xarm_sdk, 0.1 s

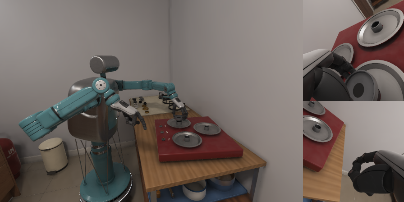R 403 -440 232, 0 0 -100, 99 -17 0, 0, tips 32 78 95, 29 110 121, 5 40 64. L 658 -54 119, 0 0 -100, -73 68 0, 70, tips 15 -4 125, 21 -88 126, 4 -88 126. Base. Camera 557 -1001 529, -9 95 -29, 100 8 -5
right.set_servo_cartesian([402.8, -440.1, 232.1, 179.8, 0.0, 80.5])
right.set_gripper_position(0)
right.move_thumb(32.4, 77.8, 94.8)
right.move_index(29.4, 110.4, 120.8)
right.move_middle(5.3, 39.9, 64.0)
left.set_servo_cartesian([658.4, -53.8, 119.3, 179.7, -0.1, -133.2])
left.set_gripper_position(616)
left.move_thumb(15.1, -3.7, 124.9)
left.move_index(21.4, -88.2, 125.6)
left.move_middle(3.9, -88.3, 125.6)
base.move(0.0, 0.0, 0.0)

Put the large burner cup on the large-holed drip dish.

right.set_servo_cartesian([402.7, -440.0, 232.3, 179.8, 0.0, 80.5])
right.move_thumb(32.3, 77.8, 94.8)
right.move_index(29.3, 110.3, 120.9)
right.move_middle(5.3, 39.9, 63.9)
left.set_servo_cartesian([658.7, -53.7, 107.4, 179.8, 0.0, -133.2])
left.set_gripper_position(485)
left.move_thumb(16.0, -19.9, 124.7)
left.move_index(20.3, -77.7, 125.5)
left.move_middle(4.2, -83.3, 124.7)
base.move(0.0, 0.2, 0.0)
